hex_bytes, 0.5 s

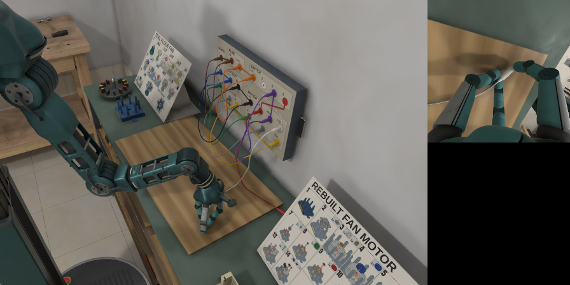R -5 889 679, -4 97 -24, -95 -12 -30, 20, tips 0 -6 153, 34 20 151, -9 5 153. Base. Camera 1766, 1 63 77, 100 -2 0

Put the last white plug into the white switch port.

81E80E7DA5A8C0B7FBE1080080080080F80C80C800800800800800800
